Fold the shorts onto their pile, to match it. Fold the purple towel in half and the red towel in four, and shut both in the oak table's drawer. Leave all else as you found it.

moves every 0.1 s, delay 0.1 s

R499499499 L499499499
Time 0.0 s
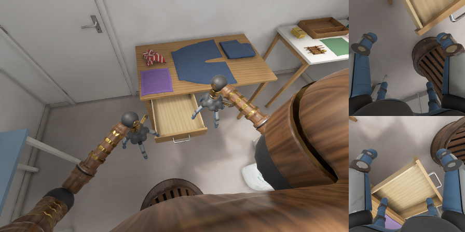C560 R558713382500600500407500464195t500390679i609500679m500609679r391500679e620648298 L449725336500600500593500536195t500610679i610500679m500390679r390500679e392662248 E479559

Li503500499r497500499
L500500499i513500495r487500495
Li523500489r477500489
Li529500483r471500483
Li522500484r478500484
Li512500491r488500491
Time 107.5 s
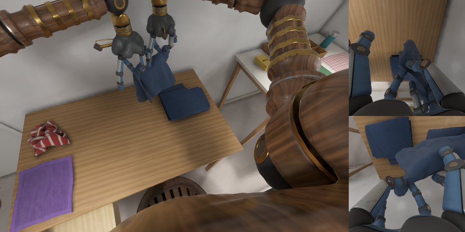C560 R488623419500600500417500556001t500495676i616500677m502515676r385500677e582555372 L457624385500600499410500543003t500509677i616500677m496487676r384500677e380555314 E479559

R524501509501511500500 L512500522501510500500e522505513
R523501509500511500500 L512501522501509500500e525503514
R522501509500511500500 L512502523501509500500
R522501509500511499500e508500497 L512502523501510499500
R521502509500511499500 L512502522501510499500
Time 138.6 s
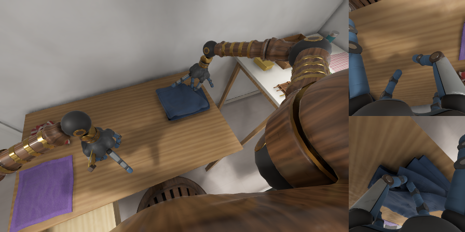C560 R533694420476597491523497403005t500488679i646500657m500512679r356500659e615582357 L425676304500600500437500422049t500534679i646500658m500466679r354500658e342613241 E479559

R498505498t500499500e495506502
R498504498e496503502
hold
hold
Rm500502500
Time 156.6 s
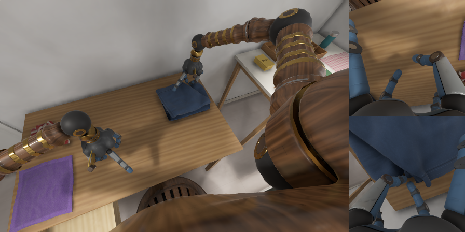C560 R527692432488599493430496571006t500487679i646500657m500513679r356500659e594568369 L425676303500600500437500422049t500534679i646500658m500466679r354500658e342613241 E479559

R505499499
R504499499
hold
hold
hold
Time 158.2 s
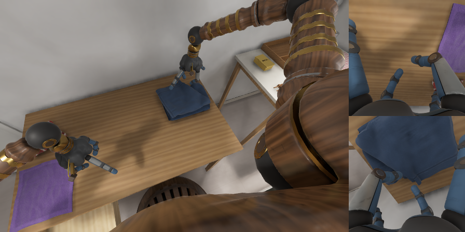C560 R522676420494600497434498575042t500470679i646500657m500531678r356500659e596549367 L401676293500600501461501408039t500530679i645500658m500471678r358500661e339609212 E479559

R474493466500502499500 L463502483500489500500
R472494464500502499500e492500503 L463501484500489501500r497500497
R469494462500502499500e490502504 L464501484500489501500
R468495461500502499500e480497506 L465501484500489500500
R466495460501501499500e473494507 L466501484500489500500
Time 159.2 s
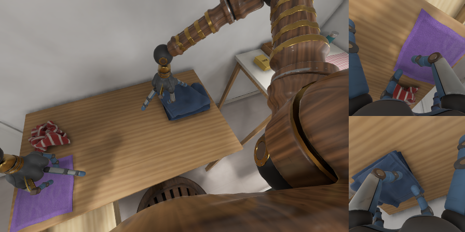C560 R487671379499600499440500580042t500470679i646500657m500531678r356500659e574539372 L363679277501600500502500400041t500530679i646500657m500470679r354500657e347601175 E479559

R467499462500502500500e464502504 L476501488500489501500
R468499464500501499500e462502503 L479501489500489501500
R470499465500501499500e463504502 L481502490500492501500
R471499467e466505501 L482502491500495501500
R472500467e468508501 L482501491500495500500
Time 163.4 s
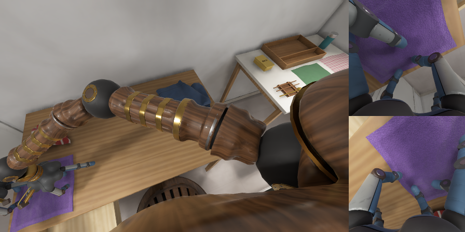C559 R368699275500600500447500585042t500470679i646500657m500531678r356500659e455584312 L319699257500600500553500415041t500530679i646500657m500470679r354500657e346581168 E479559

hold
hold
hold
E508500
E531500
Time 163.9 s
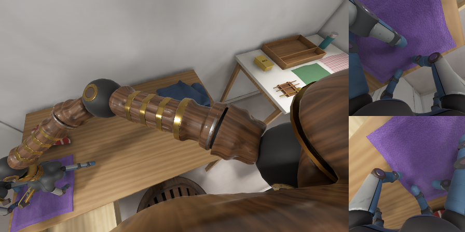C559 R368699275500600500447500585042t500470679i646500657m500531678r356500659e456584313 L319699257500600500553500415041t500530679i646500657m500470679r354500657e346580169 E479559

E564500
E596500
E618499
E625499
E615500
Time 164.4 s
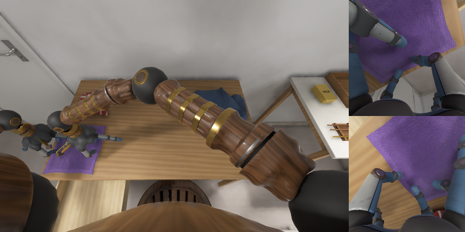C559 R397699326500600500487500599042t500470679i646500657m500531678r356500659e493584324 L345699331500600500513500401041t500530679i646500657m500470679r354500657e333580239 E504559

E589500
E553500
hold
hold
hold
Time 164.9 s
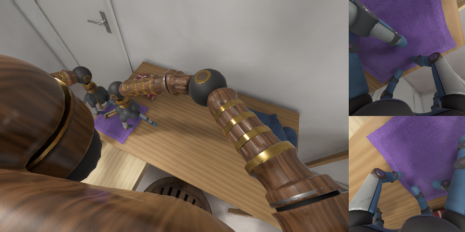C559 R440699358500600500524500597042t500470679i646500657m500531678r356500659e527584321 L393699382500600500475500403041t500530679i646500657m500470679r354500657e348580301 E525559

hold
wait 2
R500501499 L501501498
R500504499 L501503498
R500505498 L501504499501500500500
R500504499500500500500 L500504499
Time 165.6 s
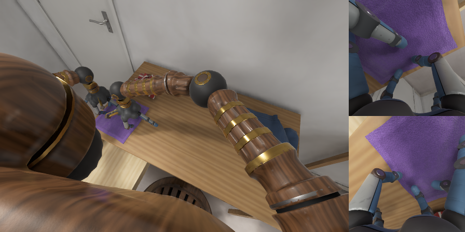C559 R440701359500600500525500597042t500470679i646500657m500531678r356500659e527585321 L394700382500600500475500403041t500530679i646500657m500470679r354500657e348581301 E526559

R500504499 L500504498
R501504499 L500504499
R501502498
L501500499
hold
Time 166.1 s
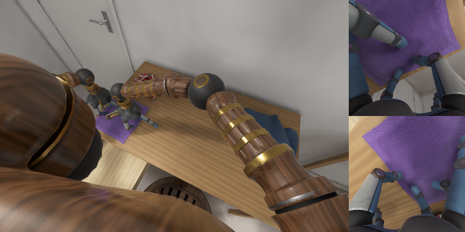C559 R440703359500600500525500597042t500470679i646500657m500531678r356500659e527587320 L394703382500600500475500403041t500531679i646500657m500470679r354500657e348583301 E526559

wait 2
R501500499 L500500499
R501502499 L500501499
R500502498 L501502499
R500502498m500500501
Rt500499501
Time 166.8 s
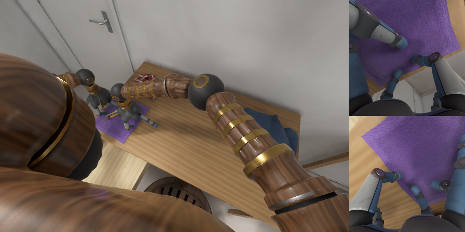C559 R440703359500600500525500597041t500470678i646500657m500531678r356500659e526588320 L393703382500600500475500403041t500530679i646500657m500470679r354500657e348583302 E526559

R501502499 Lm499499500
L500502499t500501500
hold
Rt500499500 Lm500499501
hold
Lt500499499i500500501m500502499r501500501
Rt500499501 Lt500495498i497500503m500507497r505500505
Rm499502501 Lt500492497i492500506m500511495r508500506
Lt500492497i492500506m500512495r508500506
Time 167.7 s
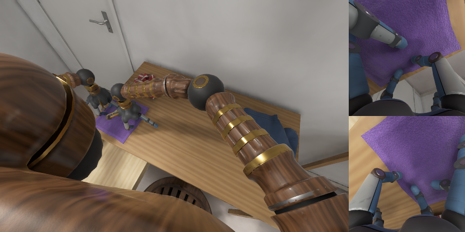C559 R440703359500600500525500597041t500469679i646500657m500530678r356500659e526588320 L393704382500600500475500403037t500529677i646500658m500472677r355500659e348584302 E526559

Li492500506m500508497r508500506
Lt500499500i492500506m500501500r508500506
Rt500498500 Lt500502502i492500505m500496503r508500505
Lt500503502i492500505m500494503r508500505
Rt500498501 Lt500503502i493500504m500495503r507500504
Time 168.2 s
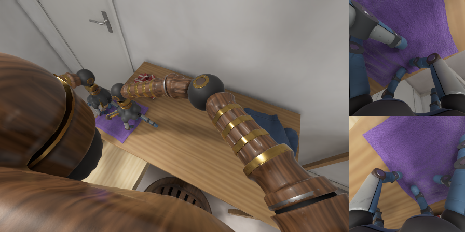C559 R440703359500600500525500597041t500470679i646500657m500530679r356500659e526588320 L393704382500600500475500403022t500522675i632500668m500481674r369500669e348584302 E526559

Rm500503502 Lt500503502i498500502m500496502r501500501
Lt500503502i503500499m500497502r496500498
Rt500502500m500499501 Lt500499500i507500496m500502499r493500495
R501502498t500505500m500496500 L501501498t500488494i504500497m500518490r495500497
Rm500495500 Lt500476486i499500501m500534477r501500500
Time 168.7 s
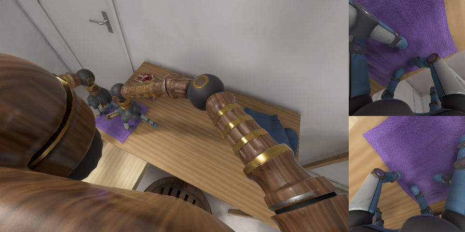C559 R440703359500600500525500597041t500470679i646500657m500530679r356500659e526588320 L393704382500600500475500403027t500524677i631500669m500477676r370500669e348584302 E526559

Rt500505500m500495500 Lt500473481i493500505m500537471r508500505
Rt500504500m500496500 L500500499t500481487i492500505m500526480
R501501498t500504500m500496500 Lr508500505
Rt500504500m500496500 Lt500480486i495500502m500527479r508500504
Rt500504500m500496500 L500500499t500475484i495500503m500530478
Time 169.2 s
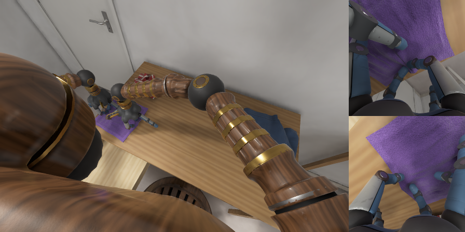C559 R440703359500600500525500597026t500478679i646500657m500523678r356500659e526588320 L393704382500600500475500403001t500513673i625500673m500493669r376500673e348584301 E526559

R501502499t500504500m500496500 Lt500474483i494500503m500531477r505500502
Rt500504500m500496500 Lt500473482i494500503m500532475r504500502
Rt500504501m500496501 Lt500472480i497500501m500533472
Rt500504501m499496501 Lt500471479i497500501m500534471
Rt500505500m499496500 Lm500535470
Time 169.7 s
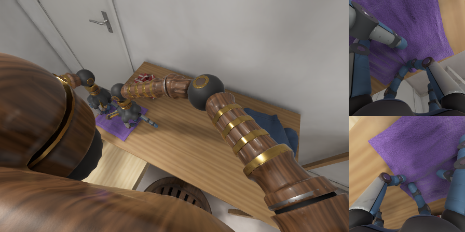C559 R440703359500600500525500597013t500484679i646500657m501517678r356500659e526588320 L393704382500600500475500403000t500512676i618500676m500493672r384500677e348584302 E526559

Rt500506500m499495500 Li498500501
Rt500506500m499495500 L501502499
Rt500502499m499498499 Lt500473478m500536468
R501503498t500517489i496500504m500476485r501500501 L501501499
R501502498t500530478i493500506m500459468r504500504
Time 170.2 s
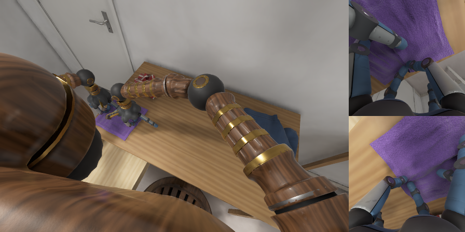C559 R440703359500600500525500597005t500489680i646500657m500514680r356500659e526588320 L393704382500600500475500403000t500511676i616500677m500492673r385500677e348584302 E526559

Rt500536472i492500506m500451456r508500507
Ri492500506r509500507
R501502498i492500506r508500506
Ri492500505r508500506
Ri492500505r508500505
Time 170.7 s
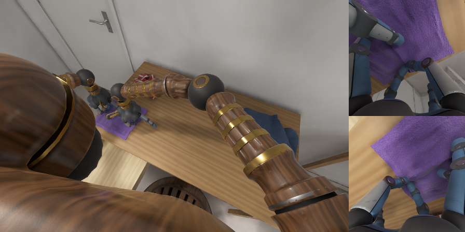C559 R440703359500600500525500597001t500492678i635500666m500513679r365500667e526588320 L393704382500600500475500403000t500511676i616500677m500492673r385500677e348584302 E526559

Ri492500505r505500503
Ri492500505
Ri491500505r504500502
Ri492500504r505500503
R501501498i494500503r505500503
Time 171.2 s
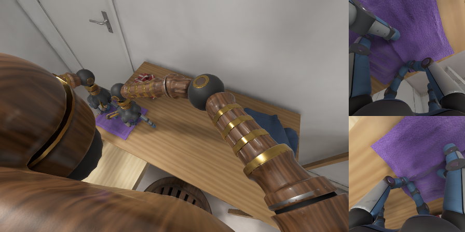C559 R440703359500600500525500597001t500492678i622500674m500513679r373500672e526588320 L393704382500600500475500403000t500511676i616500677m500492673r385500677e348584302 E526559

R501499498i496500502r504500502 L501499499
R501497498 L501496499
R501495498 L501493499
R501492499r502500501 L501490499500499501500
R501489499r503500501 L501488500
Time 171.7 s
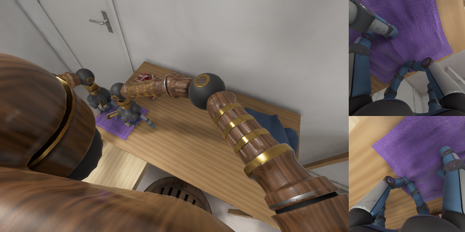C559 R440702359500600500525500597001t500492678i616500677m500512679r379500675e527587320 L394702382500600500475500403000t500511676i616500677m500492673r385500677e348583301 E526559

R501488499 L502487500500500500500
R501488499r502500501 L502487500
R502488500r502500501 L502488500
R503488501 L503488500
R504488501 L503488501
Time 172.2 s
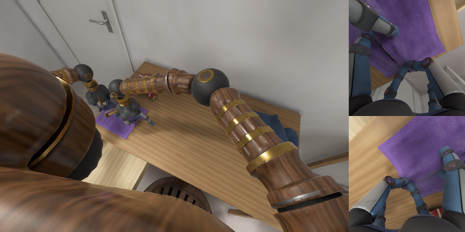C559 R440696359500600500525500597001t500492678i616500677m500512679r383500677e529584322 L394696383500600500475500403000t500511676i616500677m500492673r385500677e348580301 E526559

R504488501 L504488502
R504488501499500500500e498494501 L504488502
R504488501 L504489501e501493506
R505489501 L504490501
R504492501 L504492501
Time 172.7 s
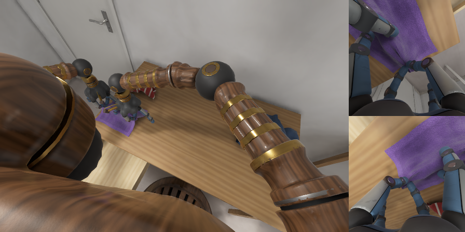C559 R442690360500600499525501597001t500492678i616500677m500512679r384500677e531579323 L396690384500600500475500403000t500511676i616500677m500492673r385500677e347575302 E526559

R503495501 L503494501
hold
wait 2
L500499498
R501498498
L500499498
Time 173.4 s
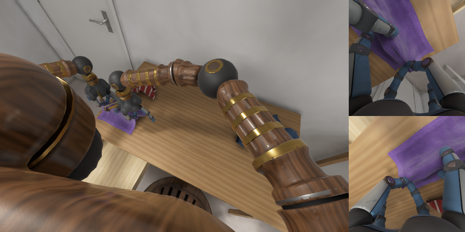C559 R443688361500600499525501597001t500492678i616500677m500512679r384500677e533578324 L397688384500600500475500403000t500511676i616500677m500492673r385500677e348574303 E526559

L500499498
hold
hold
R501494499 L501494499
R502488499501500500500 L501488499
R503481499 L502481499
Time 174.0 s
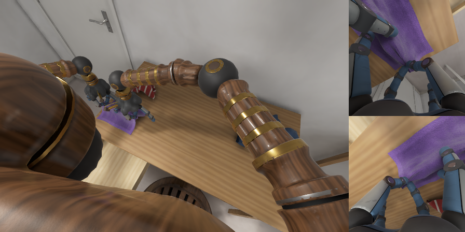C559 R443687361500600499525501597001t500492678i616500677m500512679r384500677e533577324 L397687384500600500475500403000t500511676i616500677m500492673r385500677e347574303 E526559

R504478499 L504477500
R506475501e503486502 L506475502
R508475503 L507475502
R509477503 L509476503
R510479504 L510479504e502489509
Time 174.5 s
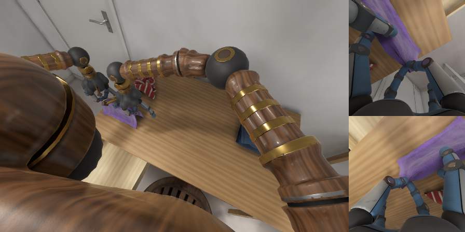C559 R446675362500600500525500597001t500492678i616500677m500512679r384500677e538569326 L399675385500600500475500403000t500511676i616500677m500492673r385500677e347567303 E526559

R512482505 L512481506
R514483507 L514483508500501500500
R517484510 L517485510
R520486512e511491501 L519486513
R522489514 L521489514
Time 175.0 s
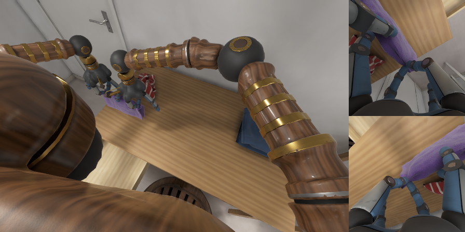C559 R453666367500600500525500597001t500492678i616500677m500512679r384500677e545564327 L406666390500600500475500403000t500511676i616500677m500492673r385500677e349562309 E526559

R522492515 L522491514e510499523
R521496514 L521495515e512500525
R520498515 L519498515
R519500515 L519500515
R519501515501501500500 L518501515
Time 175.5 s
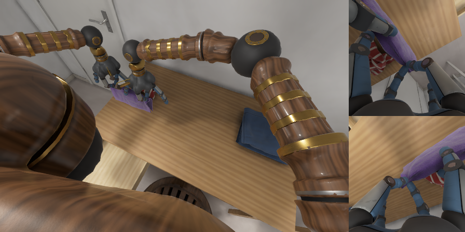C560 R464662375500600500525500597001t500492678i616500677m500512679r384500677e553561328 L417662398500600500475500403000t500511676i616500677m500492673r385500677e354561321 E526559

R517503514e504503500 L517502515
R516503514 L515503513
R513503511 L512503510
R509503506 L509503507e509504513
R504501502 L505501503
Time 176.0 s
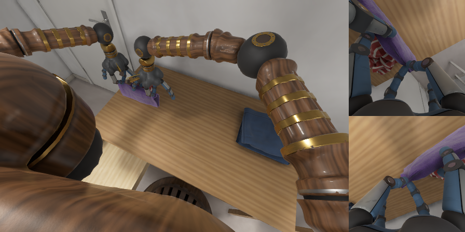C560 R472664383500600500526500597001t500492678i616500677m500512679r384500677e557563328 L426664406500600500475500403000t500511676i616500677m500492673r385500677e360564330 E526559

hold
hold
hold
hold
hold
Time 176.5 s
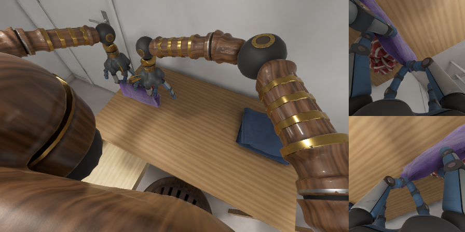C560 R473665384500600501526500597001t500492678i616500677m500512679r384500677e557563328 L427665408500600500475500403000t500511676i616500677m500492673r385500677e361564332 E526559

hold
hold
hold
hold
hold
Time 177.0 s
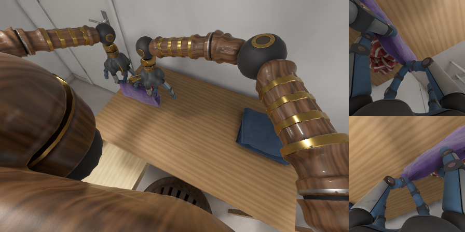C560 R473665384500600501526500597001t500492678i616500677m500512679r384500677e557563328 L427665408500600500475500403000t500511676i616500677m500492673r385500677e361564332 E526559

hold
hold
hold
hold
hold
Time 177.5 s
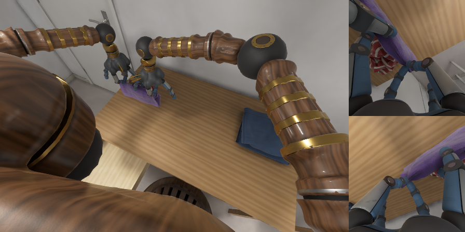C560 R473665384500600501526500597001t500492678i616500677m500512679r384500677e557563328 L427665408500600500475500403000t500511676i616500677m500492673r385500677e361564332 E526559

hold
hold
hold
hold
hold
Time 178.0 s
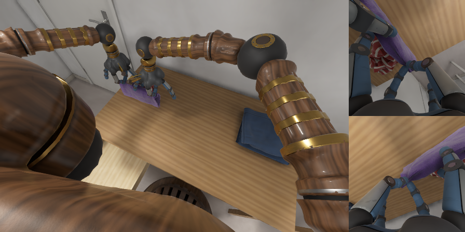C560 R473665384500600501526500597001t500492678i616500677m500512679r384500677e557563328 L427665408500600500475500403000t500511676i616500677m500492673r385500677e361564332 E526559

hold
hold
hold
hold
hold
hold
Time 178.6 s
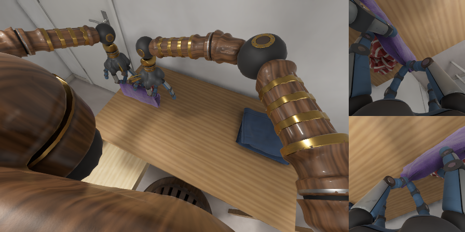C560 R473665384500600501526500597001t500492678i616500677m500512679r384500677e557563328 L427665408500600500475500403000t500511676i616500677m500492673r385500677e361564332 E526559

hold
R501502499 L500502499
R501506499 L500506498
R500510498500499500500 L500510498
R500512497 L500512498
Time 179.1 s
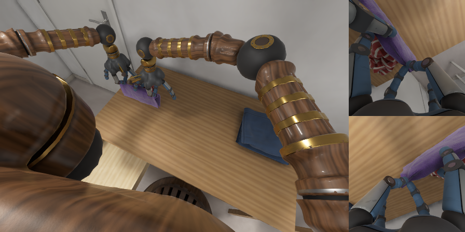C560 R473666384500600500526500597001t500492678i616500677m500512679r384500677e557564328 L427666407500600500475500403000t500511676i616500677m500492673r385500677e361566332 E526559

R500514496 L499513497
R499514496 L499513496
R498512493502500499500 L498512494502499499500
R497511491504500498500e493501499 L496511491504499498500e492509487
R496509487506500497500e492497500 L495509487506500497500e488507480
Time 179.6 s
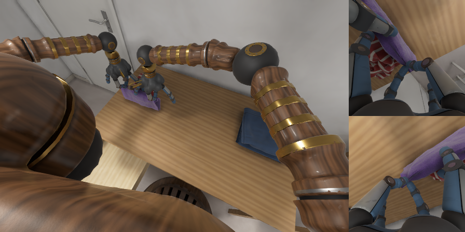C560 R472674383501600501525499597001t500492678i616500677m500512679r384500677e555569328 L426674406500600501475501403000t500511676i616500677m500492673r385500677e360571330 E526559

R494508484507500497500e490496500 L494508484507500496500
R493508483507500497500 L493508484507500497500
R493508485507500497500 L493508484507500497500
R495509485506500497500 L494508485506500497500
R495509485506499497500 L495509485506500497500
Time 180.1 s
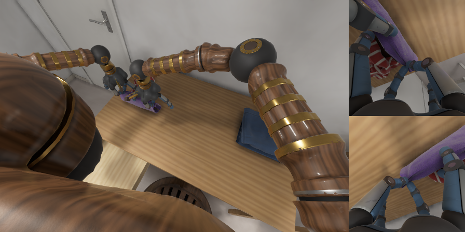C559 R469679376506599513525485596001t500492678i616500677m500513679r384500677e552566328 L423679400506599513476514404000t500511676i616500677m500492673r385500677e353575317 E526559

R494508485506499497500 L495509485506500497500
R493508485506500497500e483499498 L494508486506500497500e491510473
R494508485506500497500 L494508486506500497500e491500476
R494508485506500497500 L494508485507500497500e494491483
R495509486506500497500 L494509485507500497500e494488484
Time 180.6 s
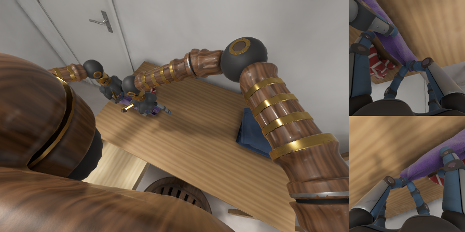C559 R466685369512596524523473594001t500492678i616500677m500513679r384500677e546565327 L420685393512596524477526406000t500511675i616500677m500492673r385500677e348579302 E526559

R495510486506500497500 L495509486506500497500e495490486
R495510487507500497500 L494510487506500497500e495489487
R494510487507500497500 L494510487507500496500e497486491
R495511486507500497500 L494510487507500496500e498482496
R495511486507500497500e484517495 L494511487507500497500e499484501
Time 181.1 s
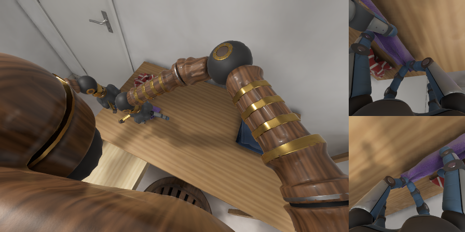C559 R463690363517592536521461590001t500492678i616500677m500513679r384500677e537566325 L417691386517592536479539411000t500511675i616500677m500492673r385500677e345573294 E526559

R495512488507500496500e487524495 L495511487507500497500e500486501
R496512488507500496500e485521494 L495511488507500497500e500490501
R496512489507500497500e485519494 L495511489506500497500e501495500
R496510490506500497500e487518494 L496510490505500497500e501497500
R498508492505500498500e490516495 L497507492505500498500e501498501
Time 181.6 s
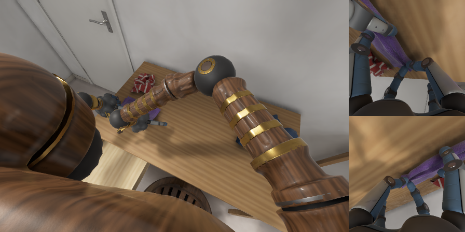C559 R460697357523585547518449584001t500492678i616500677m500513679r384500677e529576323 L414697381523585547482552416000t500510675i616500677m500492673r385500677e344567292 E526559

R498505494504500499500e494513496 L499505494504500499500e500500502
R500503496502500499500e496510497 L500503496
hold
hold
R500499498
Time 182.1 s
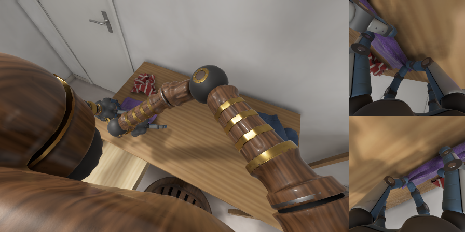C559 R460700356525582552517444581001t500493678i616500677m500513679r384500677e527581322 L413700379525582552483556419000t500510675i616500677m500492673r385500677e344567292 E526559

hold
hold
hold
L501498500
hold
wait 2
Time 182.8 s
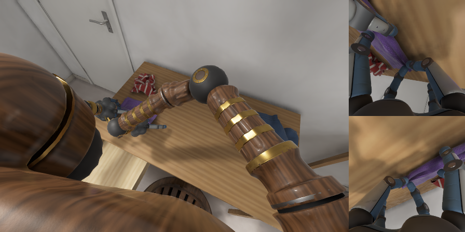C559 R460700355525582552517444581001t500493678i616500677m500513679r384500677e527581322 L413700379524582552483556419000t500510675i616500677m500492673r385500677e344567292 E526559

Rt500530477i502500499m500455462r498500499 Lt500476481i503500499m500533472r497500498
Rt500514488i514500492m500473480r486500492 Lt500489492i514500492m500517488r485500492
Rt500494498i524500485m500498496r480500489 Lt500504501i517500490m500495502r483500490
Rt500487501i521500486m500508500r475500483 Lt500510503i520500487m500487505r478500486
Rt500487502i515500489m500510501r485500489 Lt500510504i519500486m500485506r481500486
Ri509500493m500510503r491500492 Lt500507503i513500490r487500490
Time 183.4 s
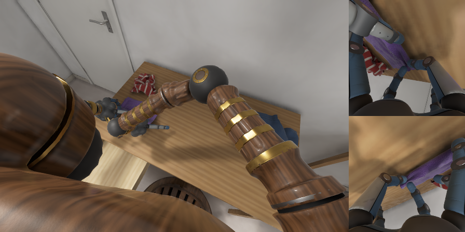C559 R460700355525582552517444581013t500483678i638500663m500515677r361500664e527581322 L413700379524582552483556419012t500517677i636500665m500485676r363500665e344567292 E526559

Rt500498501m500504501r495500496 Lt500502501m500496502
Rt500501500i503500498r495500496 Lm499500500
Rm500499500r496500496 Lm500501500
Rt500501500 Lt500499500
Rr497500497
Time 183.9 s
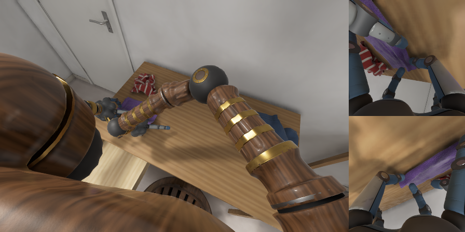C559 R460700355525582552517444581023t500479679i646500657m500521679r357500660e527581322 L413700379524582552483556419023t500521679i646500658m500479679r354500658e344567292 E526559

Rr497500497
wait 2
R500498496498500501500r497500497 L499498496498501501500
R499496492496500503500 L497496493495501502500
R498492490493500504500r497500497 L497493491492500503500
R499489490490500505500t500497500m500503500r497500497 L498489491490500505500t500502500m500498500
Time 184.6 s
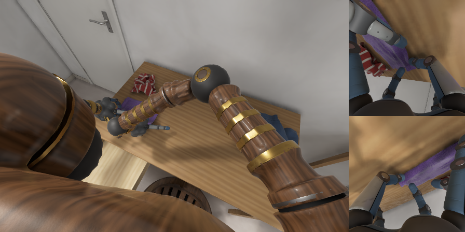C559 R459699354523584549518447583022t500479679i646500658m500521679r359500662e529581322 L413699378524584549481553417022t500521679i646500658m500479679r354500657e345562296 E526559

R505485493489502506500t500496500m500504500r497500497 L499484495489502506500t500504500m500496500
R512481495489504507500r497500497e531488509 L501479500489504507500e532446554
R521477495489505507500r497500497e539485509 L503475505489504507500e535450548
R527475492490505507500r497500497e545486507 L505474506489504507500m500499500e536454541
R532477491491504506500t500497500m500504500e548488506 L506476506490505506500t500503500m500497500e535461536
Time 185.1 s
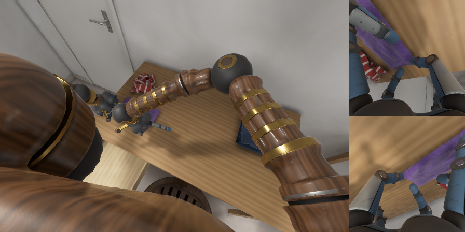C559 R463691349515594531527466590029t500475679i646500658m500524679r362500664e545575326 L412691376516594531473534410029t500524679i646500658m500475679r354500657e357537318 E526559

R534481490491504506500r495500496e548491503 L506480506491505506500e534468532
R534485491492504504500e544492501 L506484507493504505500e530477527
R535489492494503502500e539493499 L506488507494503503500e524484522
R535490492496502502500r495500496e537494497 L506490506495502502500e520488518
R535491492496502502500r495500496e538494496 L506492506496501502500e516493515
